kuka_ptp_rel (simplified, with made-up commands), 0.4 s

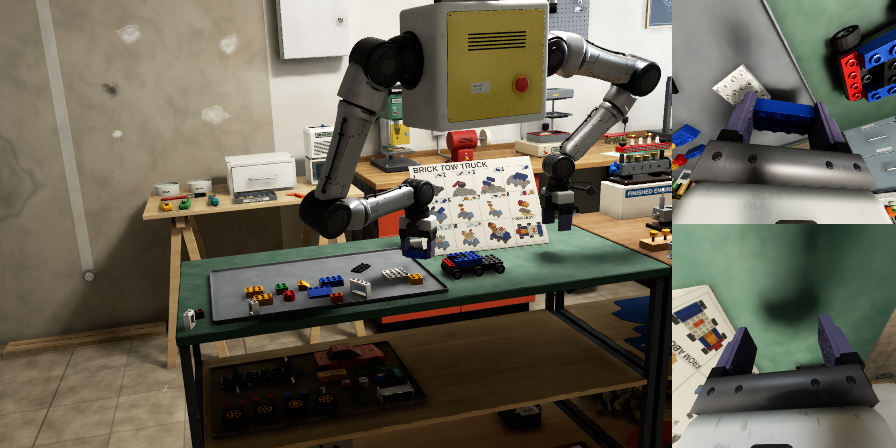R joints 18 82 -91 125 24 -46 -6, 141 -400 922, 0 0 -100, -98 19 0, 77. L joints 10 23 -73 114 16 -94 23, 203 42 895, 0 0 -100, -79 -62 0, 63. Torso joints 564. Camera -1247 892 1436, 89 -37 -26, -40 -92 -6

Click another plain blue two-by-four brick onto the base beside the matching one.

R: PTP_REL {A1 0.03, A2 -0.03, A3 0.02, A4 -0.05, A5 0.05, A6 0.00, A7 -0.04}
L: PTP_REL {A1 3.49, A2 -8.11, A3 -6.84, A4 -4.03, A5 -0.24, A6 -2.98, A7 -8.60}
L: GRIP(53.4)
